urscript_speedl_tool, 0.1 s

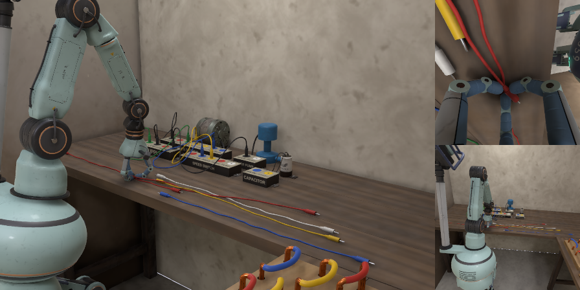R -291 562 1615, -10 99 4, -99 -9 -12, 11, tips 0 -16 129, 12 5 131, -11 3 130. Base. Camera 560, 0 26 96, 100 1 0

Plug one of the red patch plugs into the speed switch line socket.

speedl(in_tool([0.000, 0.000, 0.000, 0.00, 0.00, 0.00]), a=5)
rq_move(255)
set_thumb([0.000, 0.000, 0.000])
set_index([0.000, 0.000, 0.000])
set_middle([0.010, -0.013, 0.002])
set_base([0.000, 0.000, 0.00])
